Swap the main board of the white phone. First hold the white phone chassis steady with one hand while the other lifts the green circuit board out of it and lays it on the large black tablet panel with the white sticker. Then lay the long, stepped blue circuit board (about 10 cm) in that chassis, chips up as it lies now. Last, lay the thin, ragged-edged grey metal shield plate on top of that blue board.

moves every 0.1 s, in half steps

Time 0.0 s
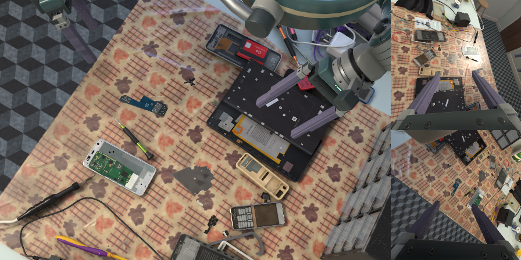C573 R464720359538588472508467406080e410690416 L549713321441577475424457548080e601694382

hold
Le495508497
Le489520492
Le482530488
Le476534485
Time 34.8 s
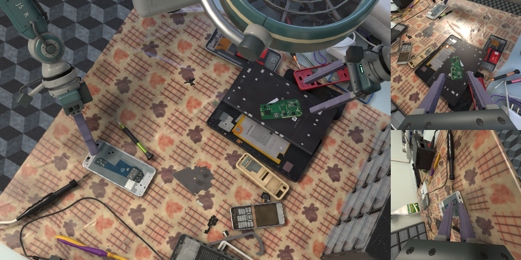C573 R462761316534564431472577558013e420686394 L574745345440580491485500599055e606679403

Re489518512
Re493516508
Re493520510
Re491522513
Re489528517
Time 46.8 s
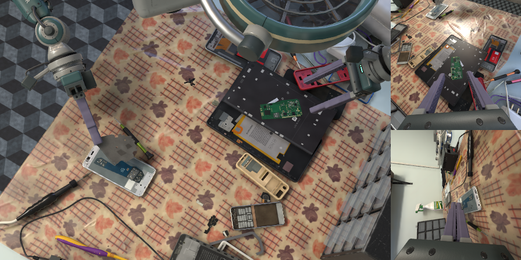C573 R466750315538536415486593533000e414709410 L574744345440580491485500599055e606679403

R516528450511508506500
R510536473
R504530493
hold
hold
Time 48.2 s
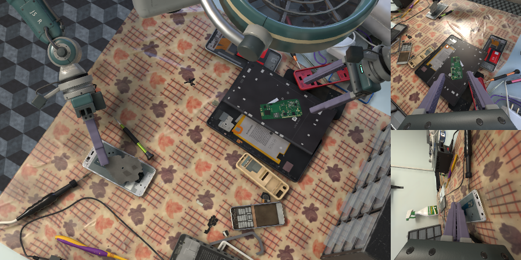C573 R468756308534540415485591538000e420710402 L574744345440580491485500599055e606679403

R500514500500500500513
R500514500
hold
hold
hold
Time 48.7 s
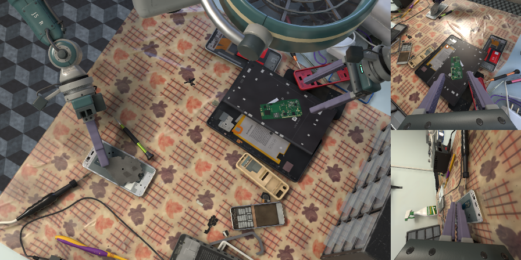C573 R468758308534540415485591538007e421711402 L574744345440580491485500599055e606679403

hold
R502500501502500501500
R502504501513500505500
R502508501525500509500
R498510499534500514500
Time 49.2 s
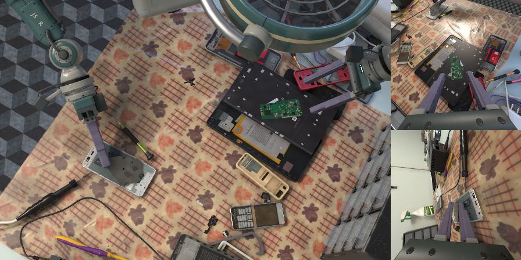C573 R469758309533548418483588544013e421705398 L574744345440580491485500599055e606679403

R496512503534500514500
R492508511526500512500
R489506521517500507500
R487504527
R490502527
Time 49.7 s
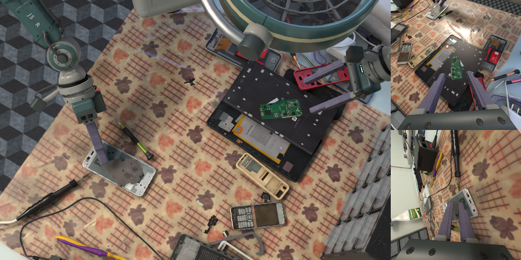C573 R467760312529564429476577560013e423690391 L574744345440580491485500599055e606679403

R495500518
hold
hold
hold
R495484509500500500507
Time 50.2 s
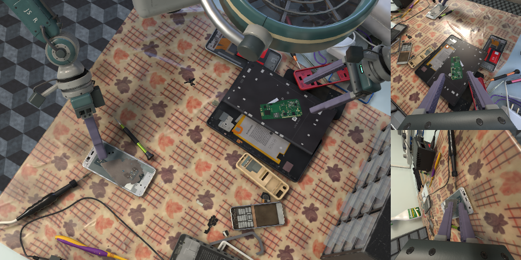C573 R466760314529564429476577560013e421690393 L574744345440580491485500599055e606679403

R491466520500500500518
R485448531
R485446535
R490462527e473482529
R496484511e481512522
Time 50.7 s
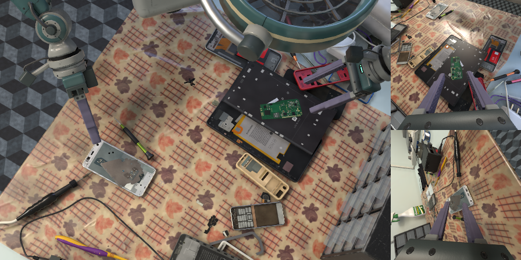C573 R463750321528564429476577560031e415682398 L574744345440580491485500599055e606679403

Re486534517
Re490538515
R498494504500500500509e488530518
R494480515e482508524
R491466525500500500514e482486524
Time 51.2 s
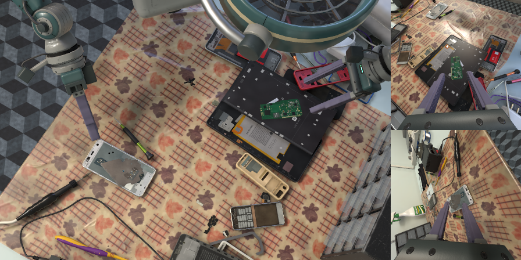C573 R463747322529564429476577560031e412688403 L574744345440580491485500599055e606679403

R488464526e482474524 Le500506500
R491472520
R496486511
hold
hold
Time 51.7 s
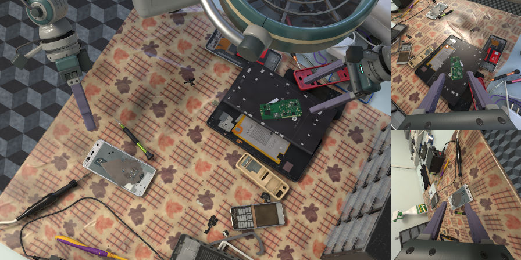C573 R461743326528564429476577560045e409684407 L574744345440580491485500599055e606680403

hold
hold
hold
hold
hold
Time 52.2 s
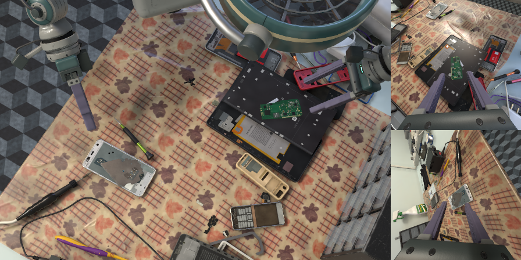C573 R462743326528564429476577560045e409684407 L574744345440580491485500599055e606680403

hold
hold
hold
hold
hold
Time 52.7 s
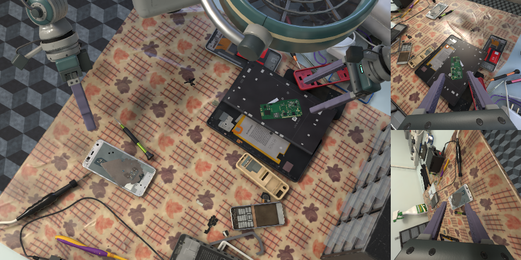C573 R462743326528564429476577560045e409684407 L574744345440580491485500599055e606680403

done
